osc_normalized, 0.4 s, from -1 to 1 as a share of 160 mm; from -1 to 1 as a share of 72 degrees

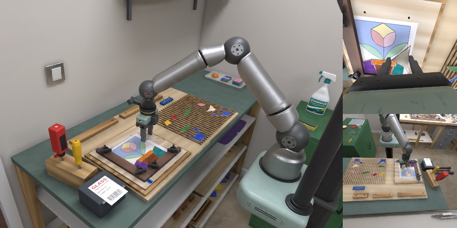R 566 214 94, 0 -1 -100, 20 -98 1, 49. Base. Camera -21 929 762, 47 -72 -51, -80 -59 8

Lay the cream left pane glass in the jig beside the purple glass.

[-0.011, 0.558, -0.051, 0.000, 0.004, 0.529, 0.28, 0.000, 0.000, 0.000]
